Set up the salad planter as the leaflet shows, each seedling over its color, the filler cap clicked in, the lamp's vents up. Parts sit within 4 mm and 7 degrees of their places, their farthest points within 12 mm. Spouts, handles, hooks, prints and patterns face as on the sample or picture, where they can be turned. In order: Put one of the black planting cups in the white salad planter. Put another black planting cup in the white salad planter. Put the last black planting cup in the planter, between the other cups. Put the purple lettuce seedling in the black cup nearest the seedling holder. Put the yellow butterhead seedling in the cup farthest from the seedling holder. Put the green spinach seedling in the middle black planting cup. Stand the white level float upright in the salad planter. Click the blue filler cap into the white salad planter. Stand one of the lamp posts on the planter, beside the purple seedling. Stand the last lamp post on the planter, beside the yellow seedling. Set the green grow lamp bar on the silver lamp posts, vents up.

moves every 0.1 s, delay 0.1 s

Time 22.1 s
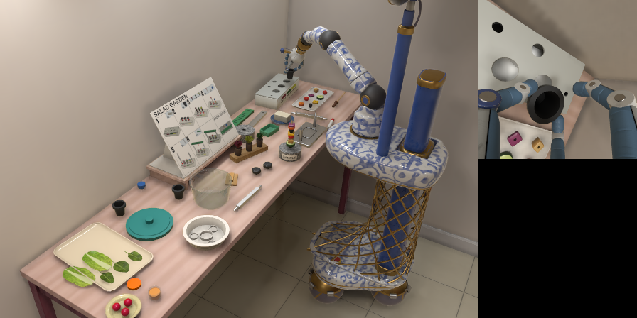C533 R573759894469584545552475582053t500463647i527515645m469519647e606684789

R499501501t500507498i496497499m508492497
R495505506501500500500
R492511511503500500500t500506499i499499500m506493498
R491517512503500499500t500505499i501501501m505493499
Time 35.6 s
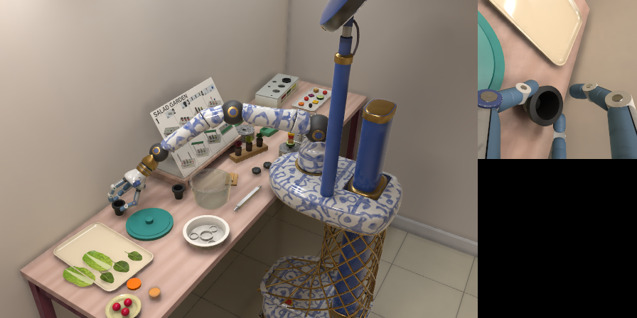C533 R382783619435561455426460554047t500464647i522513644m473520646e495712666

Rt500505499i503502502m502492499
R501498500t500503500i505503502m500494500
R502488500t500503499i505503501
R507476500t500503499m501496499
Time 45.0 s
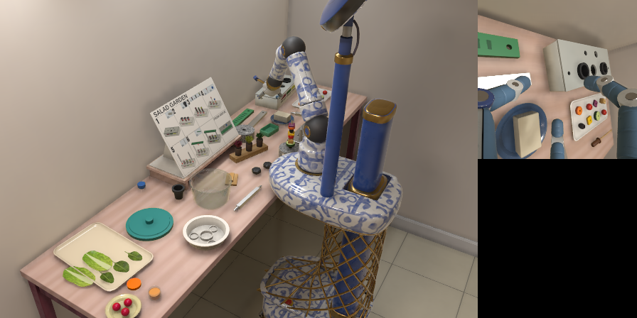C533 R539761812496563578586462535077t500453647i540523647m460523647e554661707

R483494437498500500500
R482494437498499500500
R479495438496496501500
R477496440494493501500
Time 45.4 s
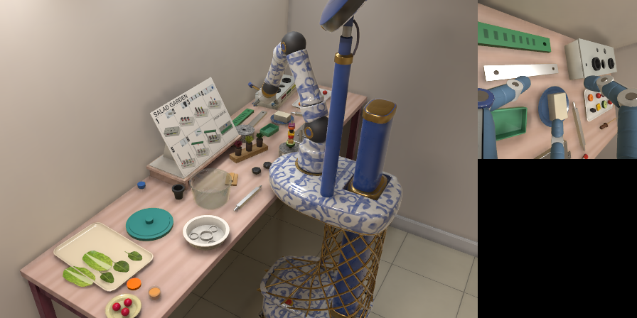C533 R532759786494564577585463537077t500453647i540523647m460523647e554652691

R474497442492490502500
R471498443490488502500
R468498444488485502500
R467499448487483502500
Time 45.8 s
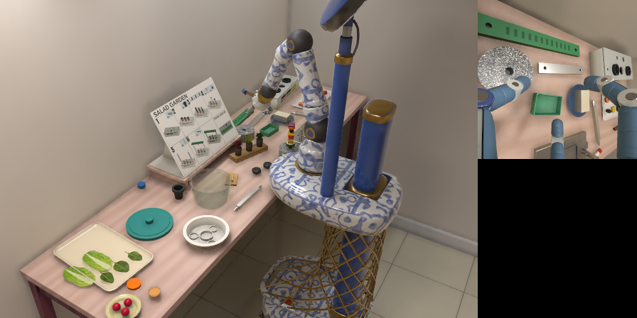C533 R520758761482572567579470553077t500453647i541523647m460523647e560646679

R475499463490487501500
R485500478493492500500
R489500486495494500500
R491499488496495501500
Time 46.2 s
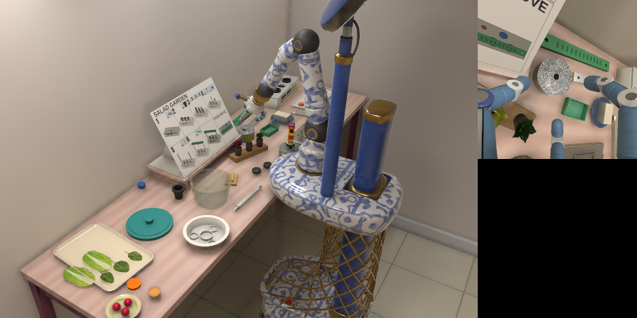C533 R511758747471579554569478569077t500453647i541523647m460523647e562645674

R492499488496496500500
R493500488496496500500
R491500488497495500500
R492500488497496500500
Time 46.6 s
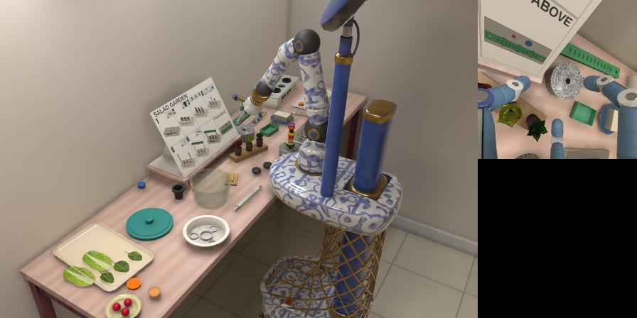C533 R508758741467581548565482574077t500453647i541523647m460523647e562644672

R491500486496495500500e505499500
R489499483495494500500e511499506
R487499480495492500500e514499508
R485500477494490500500
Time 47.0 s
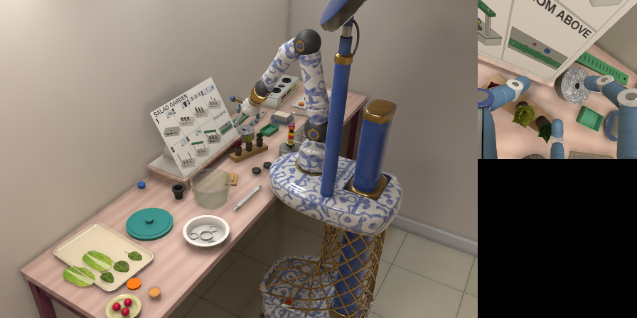C533 R504758736465583542560486579077t500453647i541523647m460523647e565644673

R486500478495491500500
R485501477495490500500
R481502470495487502500
R476502464494483504500
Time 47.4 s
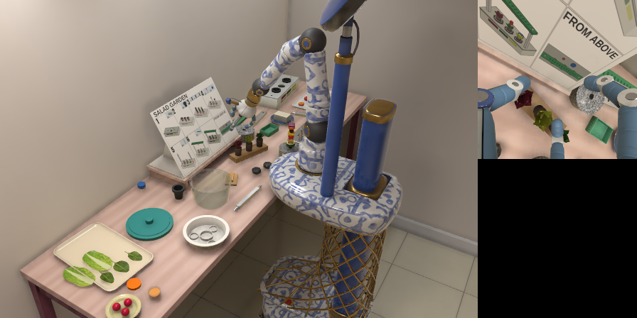C533 R498757726460586531548491587077t500453647i541523647m460523647e569644675

R472501458493480504500
R468500452492477504500e513510541
R465500447490476501500e508517553
R463499446489477498500e498526563
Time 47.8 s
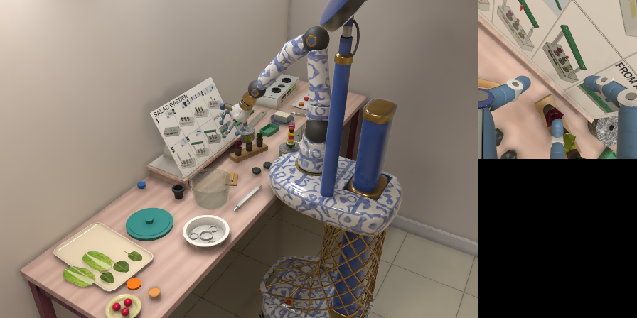C533 R486758707450586510522501598077t500453647i541523647m460523647e573647689

R462500446489479494500e484534566
R462500447489481491500
R462501446490483488500
R463500445491485486500
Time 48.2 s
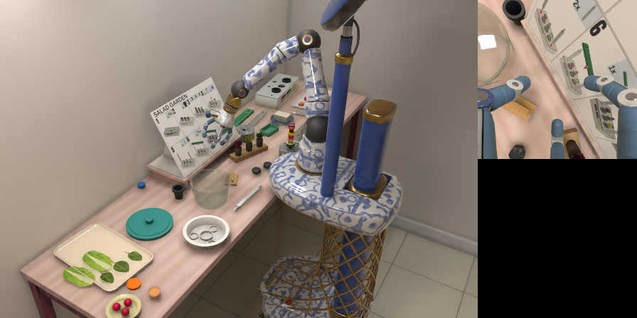C533 R471758684460590484494515599077t500453647i541523647m460523647e561661711

R463500445493486485500
R462500446494487484500e430534493
R460500448495488484500e427537481
R456500451495488484500e425548474
